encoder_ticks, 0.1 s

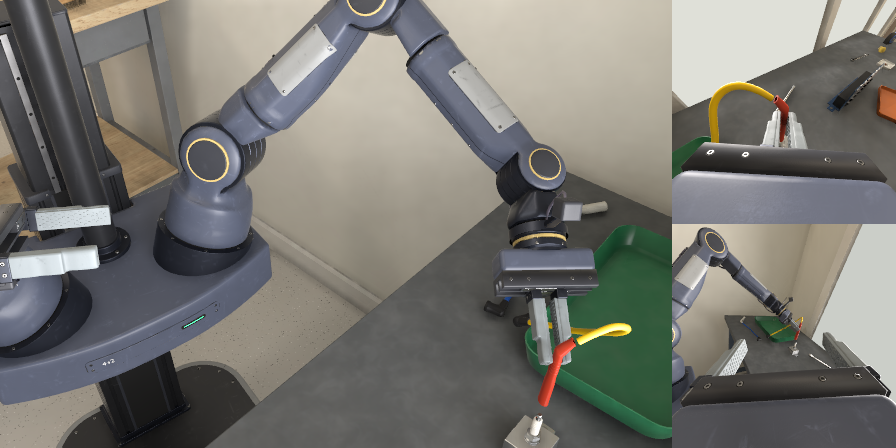R joints -23 -18 -21 134 75 53 43, 329 -67 1194, 39 92 -7, 88 -35 33, 110. L joints 38 30 18 86 49 37 78, 626 327 1022, 72 -49 -48, -56 -83 1, 10. Torso joints 496. Camera 887 -152 1634, -63 43 -65, 57 82 -1
1784,1846,1807,3578,2897,2652,2542,110,2478,2393,2249,3032,2610,2465,2937,10,496

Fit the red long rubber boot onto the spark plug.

1784,1846,1807,3578,2897,2652,2542,110,2468,2403,2253,3034,2614,2447,2932,0,496
